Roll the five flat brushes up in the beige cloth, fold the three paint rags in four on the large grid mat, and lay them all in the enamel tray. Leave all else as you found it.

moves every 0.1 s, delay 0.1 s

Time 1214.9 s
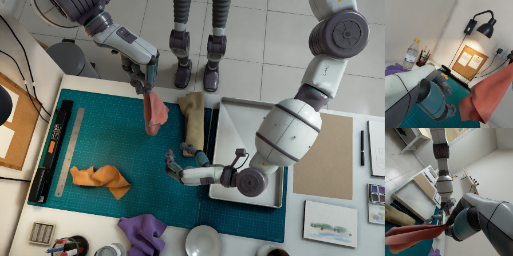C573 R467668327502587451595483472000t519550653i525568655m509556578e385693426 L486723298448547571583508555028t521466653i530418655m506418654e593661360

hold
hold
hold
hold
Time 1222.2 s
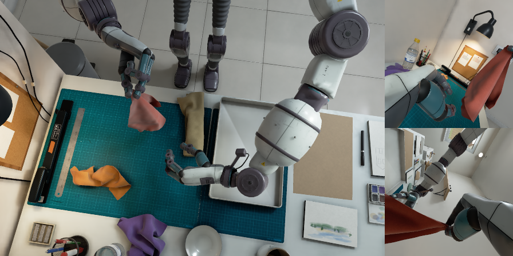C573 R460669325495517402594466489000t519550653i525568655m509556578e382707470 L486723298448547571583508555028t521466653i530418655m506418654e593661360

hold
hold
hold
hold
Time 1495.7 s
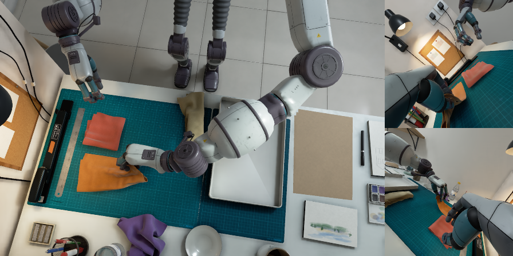C573 R418729354520594472511469406030t521533653i530583654m506583654e405743490 L445740291452587485587544479000t520453654i530435656m506436654e587684350

hold
hold
hold
hold
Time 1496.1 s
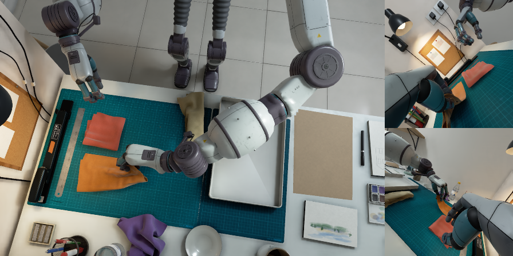C573 R418729354521594472511469405030t521533653i530583654m506583654e404743490 L445740291453587485587544479000t520453654i530435656m506436654e587684350

L500499500
hold
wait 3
L499500500
L496498501499500497500
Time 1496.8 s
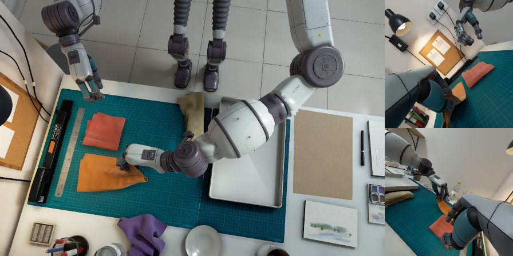C573 R418729354521594472511469405030t521533653i530583654m506583654e404743490 L445739291453587485587544479000t520453654i530435656m506436654e587683350

L492495501498500495500
L490492501498501494500
L491494502498501493500
L491493501498501493500
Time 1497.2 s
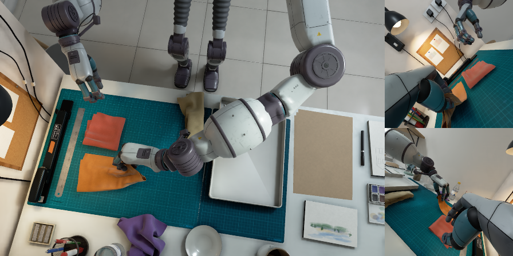C573 R418729354521594472511469405030t521533653i530583654m506583654e404743490 L443738291457589484589539478000t520453654i530435656m506436654e584678347

L490493501498501494500
L491494501498501494500
L490494502497501493500
L488493502497501493500
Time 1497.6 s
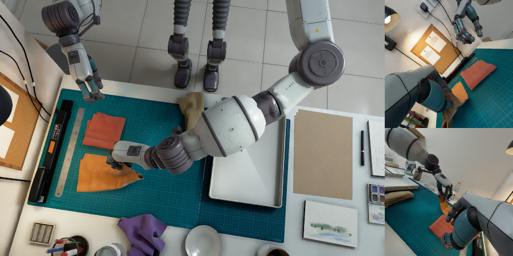C573 R418729354521594472511470405030t521533653i530583654m506583654e404743490 L440736292465592481592530475000t520453654i530435656m506436654e580669343

L487495502497502493500
L487496502497502492500
L486497502496502492500
L486495502496501492500
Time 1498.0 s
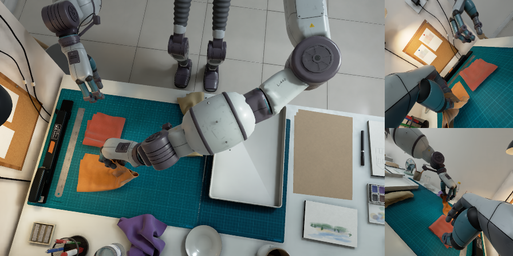C573 R418729354521594472511470405030t521533653i530583654m506583654e404743490 L435734293474594478594519472000t520453654i530435656m506436654e572660340

L486497502496501492500
L486496502496502492500
L487497502496502492500
L486497502496501492500
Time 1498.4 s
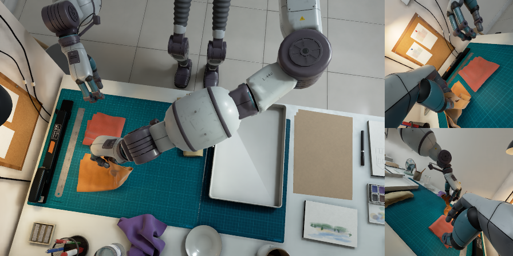C573 R418729354520594472511470405030t521533653i530583654m506583654e404743490 L430733293485595473595507469000t520453654i530435656m506436654e562652338

L486500503497501493500
L486501503497501493500
L486502502496501493500
L485501503495502493500
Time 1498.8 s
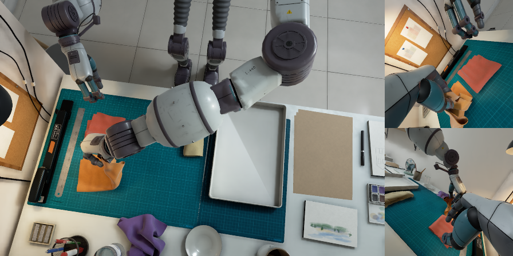C573 R418729354520594472511470405030t521533653i530583654m506583654e404743490 L425733294494595469594495468000t520453654i530435656m506436654e552645337

R500500500 L486502503496502493500
L486501502496501493500
L487500502497501493500
L491500502
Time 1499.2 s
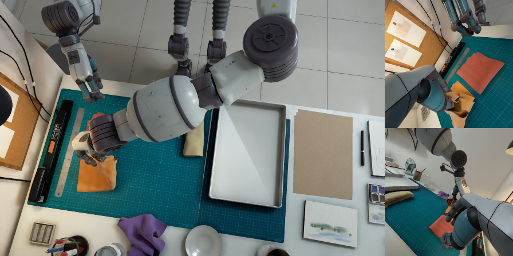C573 R418729354520594472511470405030t521533653i530583654m506583654e404743490 L419733295503593463593484466000t520453654i530435656m506436654e541641338

L497501501499500498500
hold
hold
hold
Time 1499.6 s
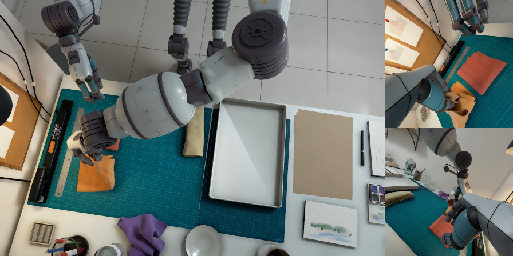C573 R418729354521594472511469405030t521533653i530583654m506583654e404743490 L417734295506592461592479466000t520453654i530435656m506436654e537640339

hold
hold
L496503501499500499500
L493506502499499497500
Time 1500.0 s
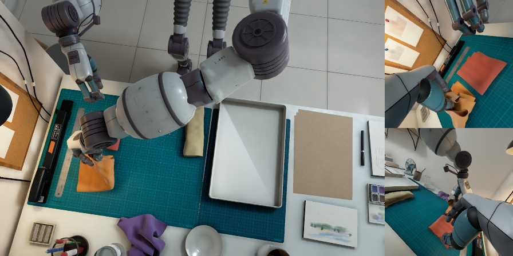C573 R418729354521594472511469405030t521533653i530583654m506583654e404743490 L417733295506592461592479466000t520453654i530435656m506436654e537640339

L490508503498498496500
L490507503498498496500e483504504
L491507502498499496500e485509504
L491508503499499496500e484512504
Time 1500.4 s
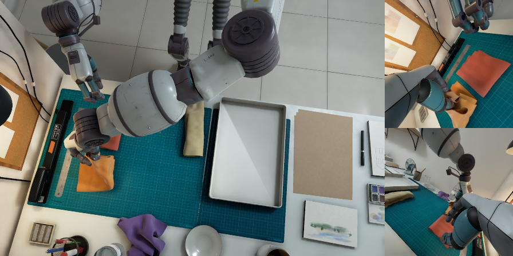C573 R418729354521594472511469405030t521533653i530583654m506583654e404743490 L414736296511591460591474468000t520453654i530435656m506436654e531640340

L492510502499498497500e486511504
L492509502499497497500e489510505
L493508502499497498500e489510504
L494510502499498498500e490512504
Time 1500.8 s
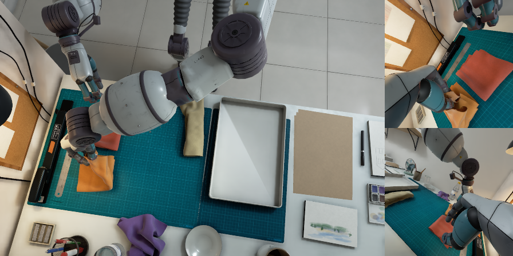C573 R418729353521594472511469405030t521533653i530583654m506583654e404743490 L411740296517590459591470471000t520453654i530435656m506436654e525645342

L494511502499498498500e490512504
L494510502499498498500e488512504
L494509502499498498500e491512505
L495508501499498499500e493512504
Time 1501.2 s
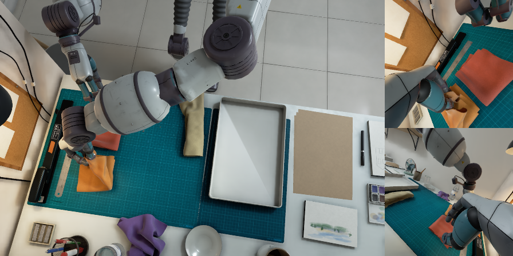C573 R418729354521594472511470405030t521533653i530583654m506583654e404744490 L409743297520589459591467474000t520453654i530435656m506436654e521650344

L496508501499498499500e495512504
L497508501e495512503
L496507501500499499500e495511504
L497508501500498499500e495512504
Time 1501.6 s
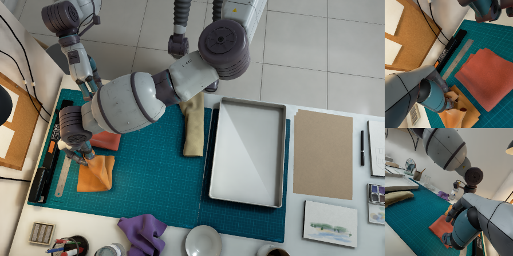C573 R418729354521594472511470405030t521533653i530583654m506583654e404743490 L407747298523588459591465477000t520453654i530435656m506436654e518655346

L498505501
hold
hold
hold
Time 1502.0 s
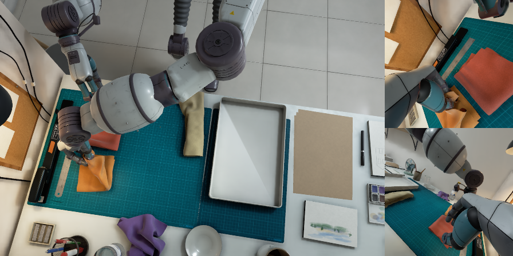C573 R418729354521594472511469405030t521533653i530583654m506583654e404743490 L406749298525588459591464478000t520453654i530435656m506436654e517658347

L501501500
L503502499e505507500
L505502499500499500500e507511500
L505503499e507511500
L505502498e506508499
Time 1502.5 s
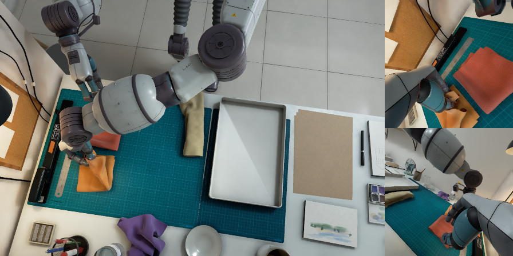C573 R418729354521594472511469405030t521533653i530583654m506583654e404743490 L407749298525588459591464478000t520453654i530435656m506436654e518660347

L505502499e506508499
L504500499500499500500t502492497i500506498m500499500e505508500
Lt501494498i500503498e503508501
L502500500t501500499i500497499m500495501
